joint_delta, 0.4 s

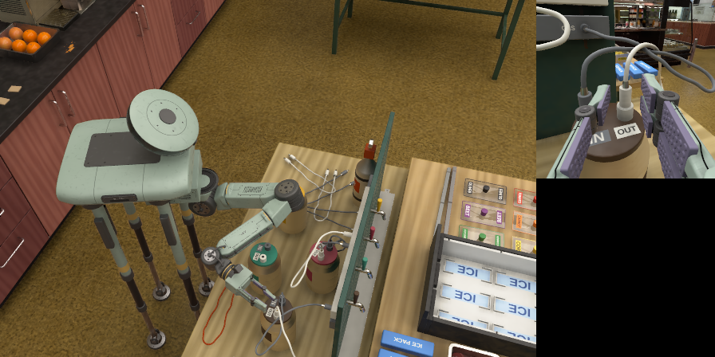R joints 11 107 88 138 158 106 -104, 452 -478 261, 74 -66 -9, -67 -75 1, 34. Torso joints 540. Base. Camera 487 -1330 1822, 0 67 -75, 100 -4 -4

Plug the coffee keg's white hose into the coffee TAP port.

R494507391514362523532500
